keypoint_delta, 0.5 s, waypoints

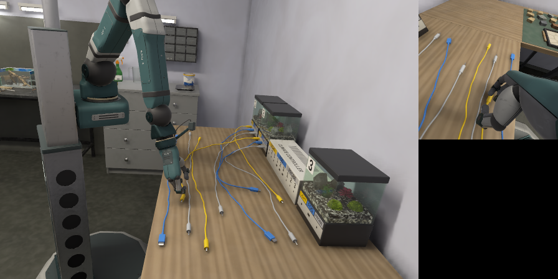R -39 450 766, 43 83 35, -6 41 -91, 14, tips 17 26 106, 17 68 108, 6 43 74. Base. Camera 491, 3 35 94, 100 -8 0

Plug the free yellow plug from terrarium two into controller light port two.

R532490509420536479453520480t500500501i500500500m500500500 B500500500
